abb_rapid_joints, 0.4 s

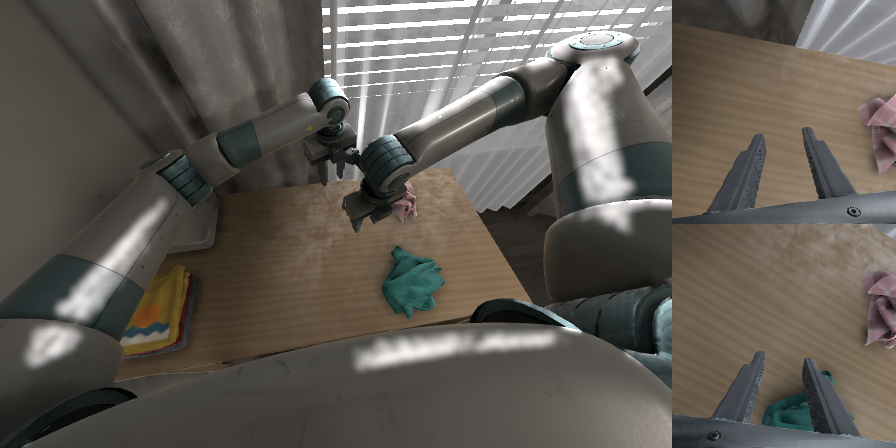R joints 95 37 -108 142 70 -82 90, 429 -158 961, 19 -2 -98, 28 -96 8, 44. L joints 72 3 -73 88 -118 100 95, 612 -102 961, 15 -4 -99, 28 -96 8, 45. Torso joints 758. Base. Head -12 57. Camera 124 -16 1470, 53 -11 -84, -20 -98 0
T_ROB_R: MoveAbsJ [94.8,37.4,-108.1,141.9,69.7,-82.2,90.4], vmax, fine, tool0;
T_ROB_R: g_MoveTo 44.4;
T_ROB_L: MoveAbsJ [71.6,2.8,-73.5,88.1,-118.2,100.2,94.8], vmax, fine, tool0;
T_ROB_L: g_MoveTo 44.5;
Set_torso [758.3];
Set_base [0.0,0.0,0.0];
Set_head [-11.5,57.3];

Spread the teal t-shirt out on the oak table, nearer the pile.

T_ROB_R: MoveAbsJ [94.8,37.3,-108.1,141.8,69.8,-82.2,90.4], vmax, fine, tool0;
T_ROB_L: MoveAbsJ [71.6,2.9,-73.5,88.2,-118.3,100.1,94.7], vmax, fine, tool0;
Set_base [-0.1,0.5,-2.0];
Set_head [-11.4,57.3];
